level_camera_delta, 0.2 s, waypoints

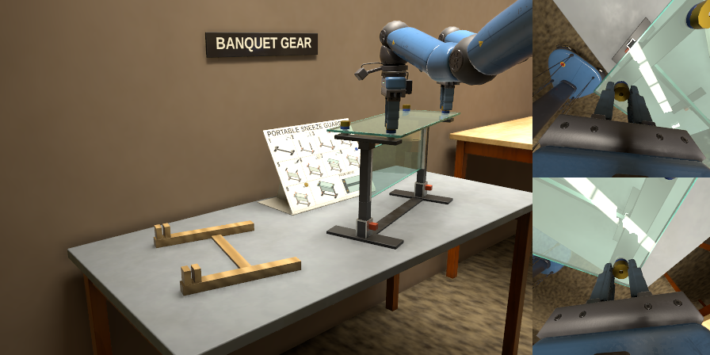R 613 191 1653, 0 100 0, 4 0 100, 26. L 329 190 1269, 0 100 0, 9 0 100, 26. Base. Camera 532, -1 25 97, 100 2 0

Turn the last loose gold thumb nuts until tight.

R500501499500551500494 L500500500500545500494 B500500500
